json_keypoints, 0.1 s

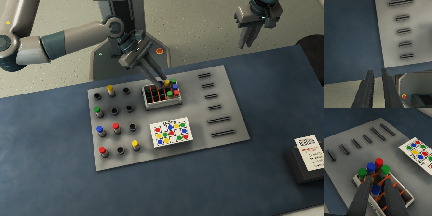R 522 174 895, 42 57 -70, 80 -60 -1, 28. L 461 479 1013, -1 0 -100, 14 -99 0, 17. Base. Camera 1053 152 1791, -42 2 -91, 6 100 0
{"right": {"points": [471.1, 105.8, 979.7, 502.7, 188.7, 895.4, 541.1, 159.9, 895.2]}, "left": {"points": [462.1, 479.4, 1132.8, 464.1, 460.6, 1012.9, 458.8, 497.2, 1012.8]}, "base": [0.0, 0.0, 0.000]}

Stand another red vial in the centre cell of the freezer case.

{"right": {"points": [490.5, 84.3, 1014.1, 522.1, 167.3, 929.9, 560.5, 138.5, 929.6]}, "left": {"points": [461.7, 479.4, 1132.6, 463.7, 460.7, 1012.7, 458.4, 497.3, 1012.6]}}
